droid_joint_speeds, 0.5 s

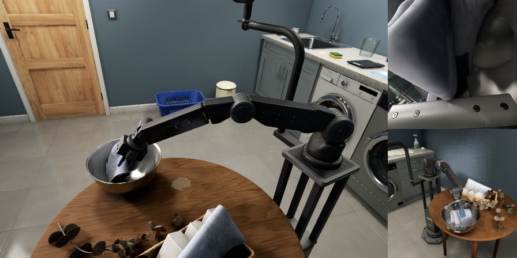R joints 24 74 40 1 33 -101, 639 -339 108, 51 -22 -83, -82 17 -55, 10. Camera 707 381 688, -38 -75 -53, -90 44 2

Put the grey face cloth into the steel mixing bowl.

[0.00, 0.07, -0.03, 0.00, -0.04, 0.00, 0.94]
